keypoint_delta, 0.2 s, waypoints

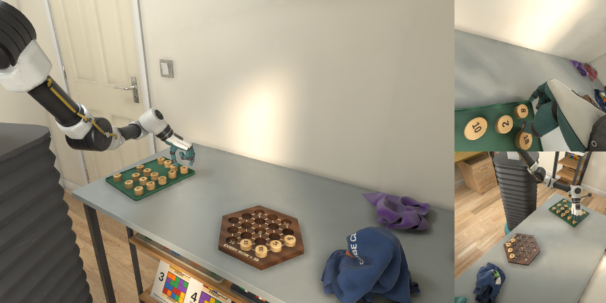R -184 531 1108, 0 100 0, 99 0 17, 28, tips 15 17 124, 15 77 125, 6 43 74, -10 40 66, -22 39 60. Base. Camera 1359, 0 40 92, 100 1 0

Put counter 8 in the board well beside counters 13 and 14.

R498501504495500498504500500t500500500i500501500m500500500r500500500l500500500 B500500500
